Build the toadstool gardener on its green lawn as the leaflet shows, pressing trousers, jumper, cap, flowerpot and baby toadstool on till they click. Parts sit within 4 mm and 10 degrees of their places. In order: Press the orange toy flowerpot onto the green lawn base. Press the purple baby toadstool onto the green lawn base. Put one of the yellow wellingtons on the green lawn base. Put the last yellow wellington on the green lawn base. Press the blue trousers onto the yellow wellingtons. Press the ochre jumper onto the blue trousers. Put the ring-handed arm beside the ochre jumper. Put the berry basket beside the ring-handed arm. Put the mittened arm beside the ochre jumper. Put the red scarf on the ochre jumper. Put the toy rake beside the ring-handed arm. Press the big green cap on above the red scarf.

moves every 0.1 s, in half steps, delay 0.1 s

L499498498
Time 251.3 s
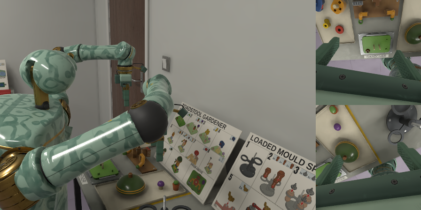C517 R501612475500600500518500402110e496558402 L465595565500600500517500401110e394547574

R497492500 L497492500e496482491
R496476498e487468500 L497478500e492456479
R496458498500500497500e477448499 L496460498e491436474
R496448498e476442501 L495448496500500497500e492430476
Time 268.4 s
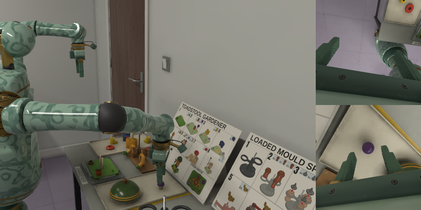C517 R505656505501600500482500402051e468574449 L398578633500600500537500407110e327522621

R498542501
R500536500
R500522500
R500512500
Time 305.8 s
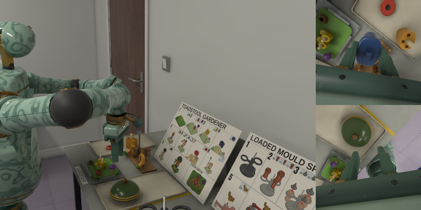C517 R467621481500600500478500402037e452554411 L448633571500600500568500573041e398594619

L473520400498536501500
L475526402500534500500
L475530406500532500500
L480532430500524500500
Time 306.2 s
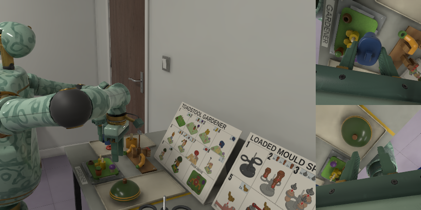C517 R467621481500600500478500402037e452554411 L443637553499600501583500555041e404598611

L489528458497514500500
L494516482497506500500
hold
L499500498
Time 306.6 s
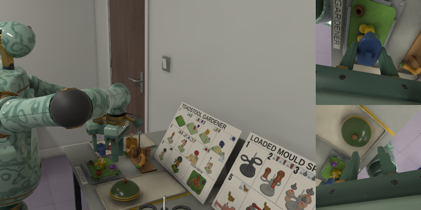C517 R467621481500600500478500402037e452554411 L441643542499600500589501545041e406603604

hold
L500500500
L500510503498502501500
L500522503
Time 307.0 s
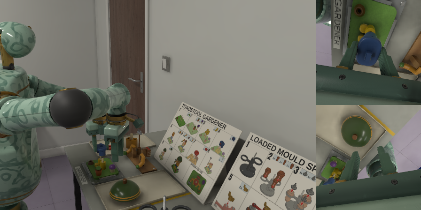C517 R467621481500600500478500402037e452554411 L441643542499600500589501545041e406603604

L500524503497500500500
L500520500
L500518500
L500520503e490522493
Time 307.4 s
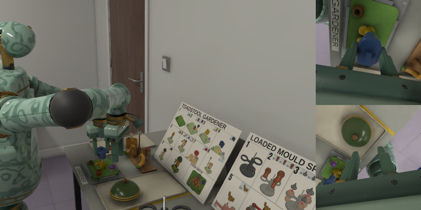C517 R467621481500600500478500402037e452554411 L441648542499600498590502544041e404609603

L500520503
L500522503
L501522502
L500524503
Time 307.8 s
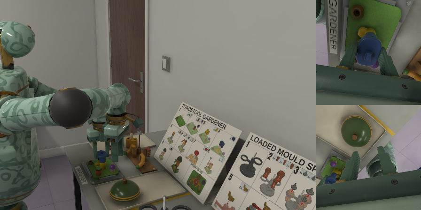C517 R467621480500600500478500402037e452554411 L441651542499600498590502544041e402612603

L500524503
hold
hold
hold
L501516504
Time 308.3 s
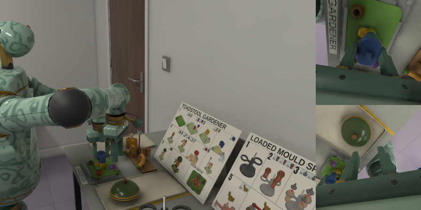C517 R467621480500600500478500402037e452554411 L441652542500600498590501544041e402612602

L501508504
L501500504
L501494504
L501492504
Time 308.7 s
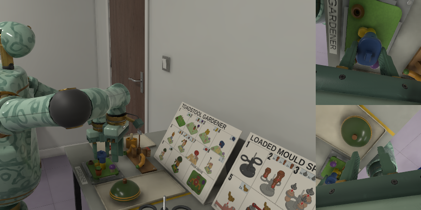C517 R467621480500600500478500402037e452554411 L441652542499600498590502544041e402612603

hold
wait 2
L500500503
L500504503503500500510
hold
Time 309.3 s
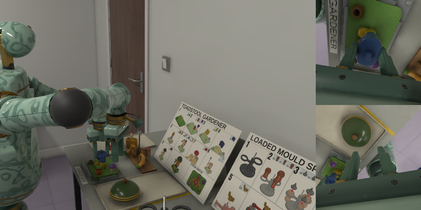C517 R467621481500600500478500402037e452554411 L441651542499600497590502544041e402611603

L500502503
hold
hold
hold
hold
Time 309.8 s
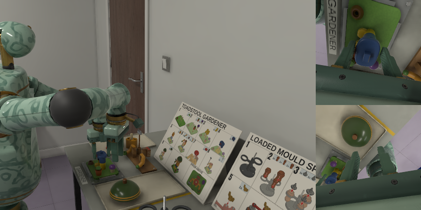C517 R467621481500600500478500402037e452554411 L441652542498600498590502544051e402611603

L500474500
L500450503500500500503
L509438523500492500500
L520444547500482500503
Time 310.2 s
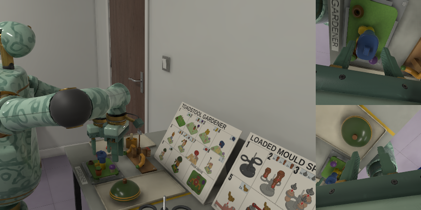C517 R467621480500600500478500402037e452554411 L441644544499600498589502546054e405604605

L534462572500472500500
L540482587502466499503
L543492595503464500500e478494534
L543496595503464500500e479498528
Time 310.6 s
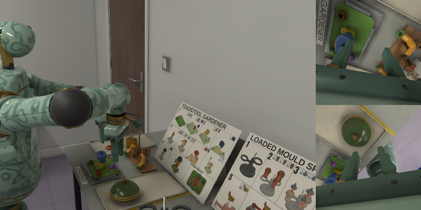C517 R467621481500600500478500402037e452554411 L449638559499600499578501563059e402599612

L543500595502464499500
L543502595502464499504
L541506596502464499500
L543510595503464500500
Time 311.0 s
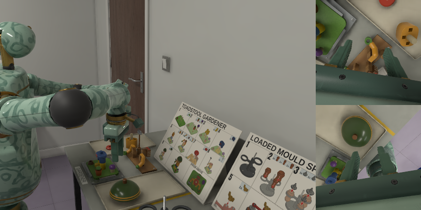C517 R467621481500600500478500402037e452554411 L458638579499600499559501581063e398598617

L543512595503464500500
L540512587502466499500
L528518561502476499500
L515524534502488499503
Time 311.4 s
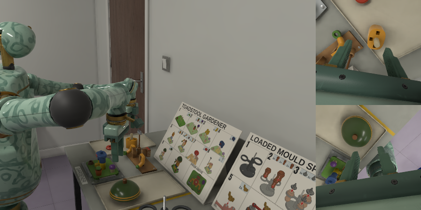C517 R467621481500600500478500402037e452554411 L467641598499600500537501593063e398598618

L507518512502496499500
hold
L499500498
L499500498502500499500
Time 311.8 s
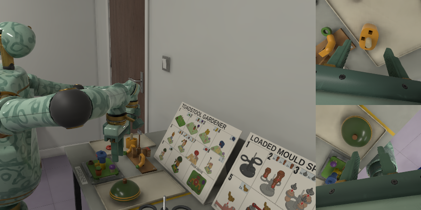C517 R467621481500600500478500402037e452554411 L468644601499600500534500594066e398599617

hold
hold
L500518500
L498540501
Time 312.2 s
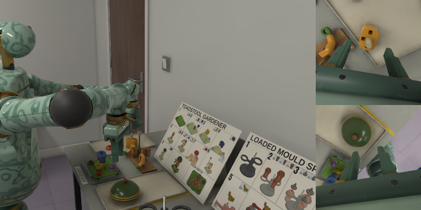C517 R467621481500600500478500402037e452554411 L468644601500600501534500594066e398599617

L498554501
L500556500
L500552500
L500542500
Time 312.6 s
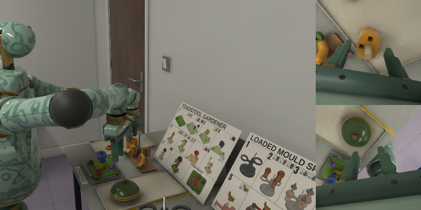C517 R467621481500600500478500402037e452554411 L468656601499600500534500594066e398604615

L498526501
L499514498
L499504498502500499500
hold
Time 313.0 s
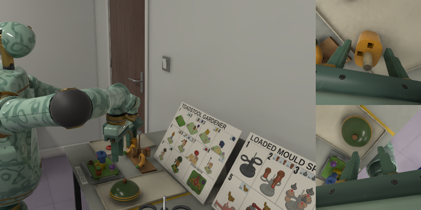C517 R467621481500600500478500402037e452554411 L468661601500600501534499594066e397608613

hold
L498498501500500500460
L498498501500500500460
L500498500500500500460
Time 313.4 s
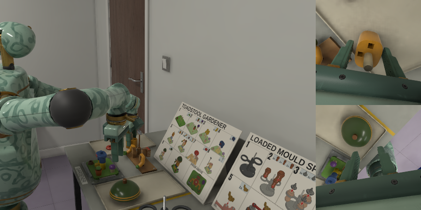C517 R467621481500600500478500402037e452554411 L468661601500600501534499594044e397608613

L500498500500500500490
L499498498500500500490
L499498498500500500490
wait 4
L499472498500498500500
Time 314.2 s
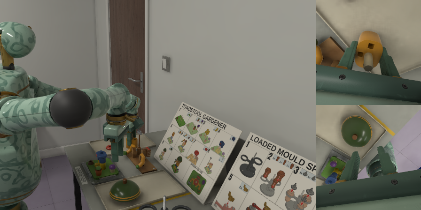C517 R467621481500600500478500402037e452554411 L468661601499600501534499594043e397608613

L496442491500490500500
L487418472500468500500
L476410451500444500500
L470410435498428501500
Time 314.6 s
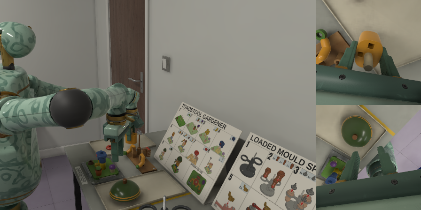C517 R467621481500600500478500402037e452554411 L467651598500600501524499597043e397603616

L466422431498420501500
L465444426500414503500
L464466422498410504500
L463482420497410502500
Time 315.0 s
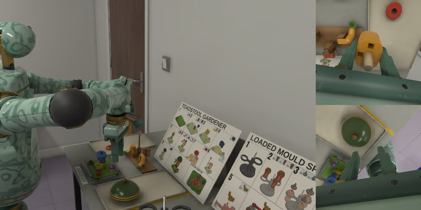C517 R467621481500600500478500402037e452554411 L461635584501600502468498595043e398591620

L462492419498408501500
L462498419500408503500
L462502419500410503500
L463504420500410503500
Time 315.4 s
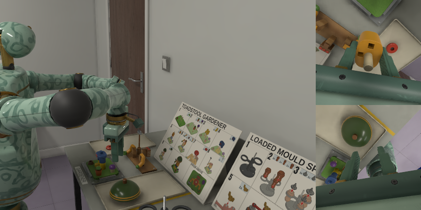C517 R467621481500600500478500402037e452554411 L452633566499600502412498548043e403581617

L462502421498410501500
L462498421498410501500
L463494423497412502500e525468467
L472498439498432504500
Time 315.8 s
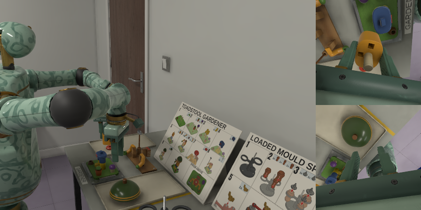C517 R467621481500600500478500402037e452554411 L444634550499600501401499485043e409574610

L481506457500452503500
L489506478500474500500
L497502492
hold
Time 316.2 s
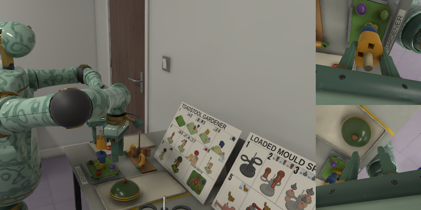C517 R467621481500600500478500402037e452554411 L441634542498600500410498456043e411572607

hold
L498512501
L497524502500500497500
L497526502
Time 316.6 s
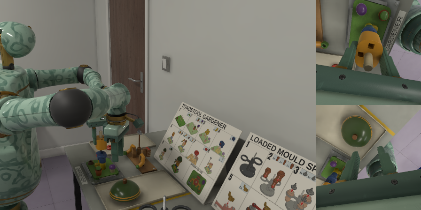C517 R467621481500600500478500402037e452554411 L441635542498600500410498456043e411572607

L498518501
L497518500
L497520500
L500522500
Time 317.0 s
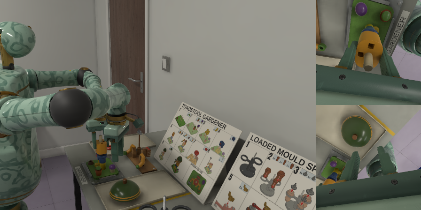C517 R467621481500600500478500402037e452554411 L441641542499600500410499456043e411577607

L500520500
L500522500
hold
hold
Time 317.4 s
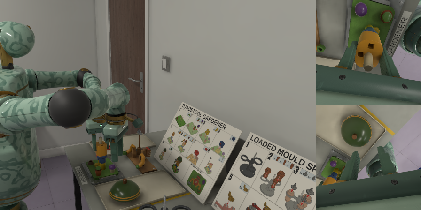C517 R467621480500600500478500402037e452554411 L441642542499600501410500456043e411577607

L498520501
hold
L498514501
L498506501
L498500501
L498494501
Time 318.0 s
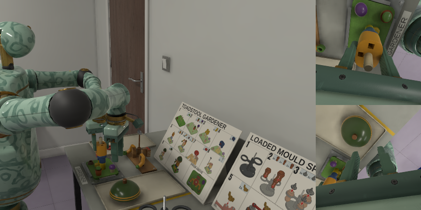C517 R467621480500600500478500402037e452554411 L441642542499600501410500456043e411577607

L498492501
hold
hold
hold
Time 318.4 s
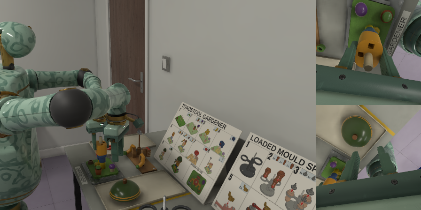C517 R467621481500600500478500402037e452554411 L441641542499600500410499456043e411576607

L500502500
L500504500500500500510
L499504498
hold
hold
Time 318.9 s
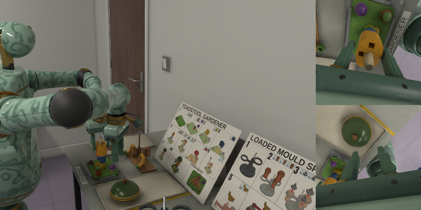C517 R467621481500600500478500402037e452554411 L441642542499600500410499456053e411577607

L498500501
hold
hold
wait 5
L497476500
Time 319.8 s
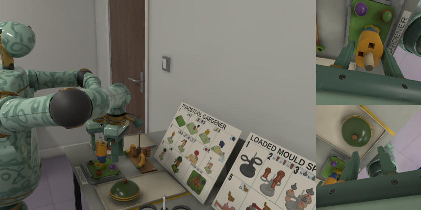C517 R467621481500600500478500402037e452554411 L441642542499600500410499456053e411577607

L497448500
L501422502500496500500
L506416508499488498496
L518434524493464498500
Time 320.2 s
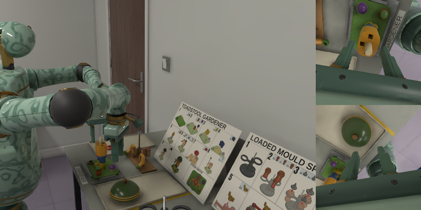C517 R467621481500600500478500402037e452554411 L441628543500600500412500453049e410566608

L528460541490440497497e474478532
L536478553489424496500
L538484554490422493497
L538490554491420492500
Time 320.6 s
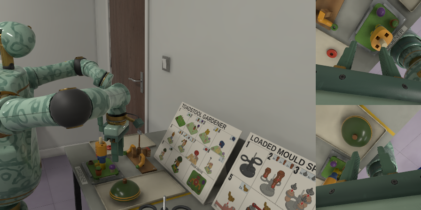C517 R467621481500600500478500402037e452554411 L447622551504600494440498420043e405563614

L538496554491422492496
L540506557493422490500
L539520556494424489500
L535548551497430490500
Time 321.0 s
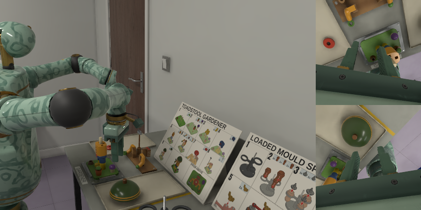C517 R467621481500600500478500402037e452554411 L457623564516598495500494400039e399561620

L529574543500440490500
L523588538501450492500
L520588530500458493500
L513574520498472494500
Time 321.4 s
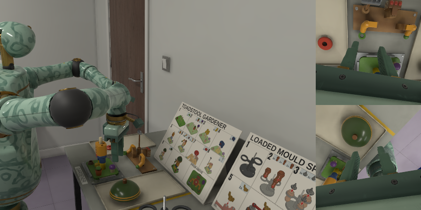C517 R467621481500600500478500402037e452554411 L462638572522597502534494406039e399566621

L506556511499486496500
L500530503
L499510498502500499500
hold
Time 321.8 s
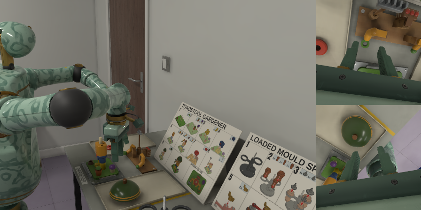C517 R467621481500600500478500402037e452554411 L463648574525597504543492410039e400573621

hold
L497518500
L497538500503498500500
L498552501
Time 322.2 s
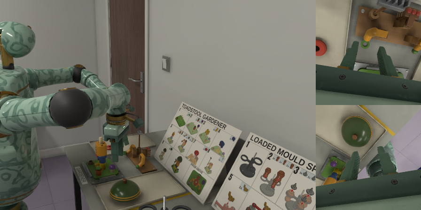C517 R467621481500600500478500402037e452554411 L463650574524597504543493410039e400574621

L498554501
L497550500
L499542498
L500526500
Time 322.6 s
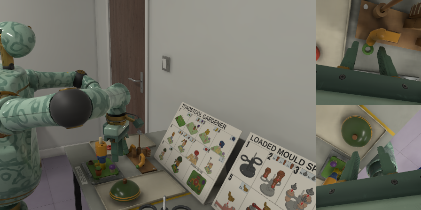C517 R467621481500600500478500402037e452554411 L463661574524597505544494410039e401581619

L500512500
hold
hold
L498498501500500500461
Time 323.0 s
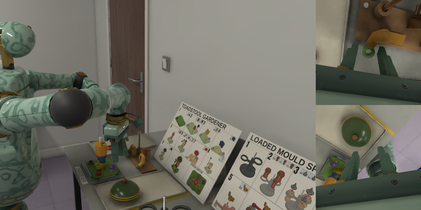C517 R467621481500600500478500402037e452554411 L463664574524597505544494410039e401583618

hold
hold
L499500498
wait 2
L497476500
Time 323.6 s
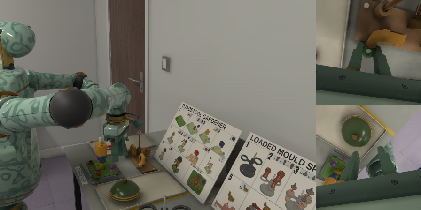C517 R467621481500600500478500402037e452554411 L463664574524597505544494410022e401583619

L496448501
L496418501
L492404499
L491396494
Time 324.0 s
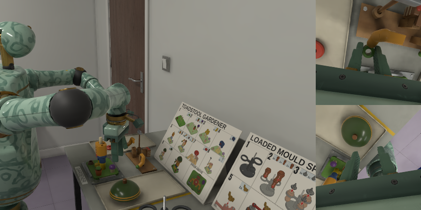C517 R467621481500600500478500402037e452554411 L462652574525597505544493410022e400578620

L487396490
L485400486
L476404481501500502500
L455426469502500503500
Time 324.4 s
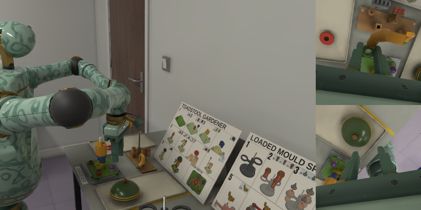C517 R467621481500600500478500402037e452554411 L459631572525597505544494410022e398564622

L432450456504500505500
L418474446504500505500
L414492441504500505500
L412508441504502505500
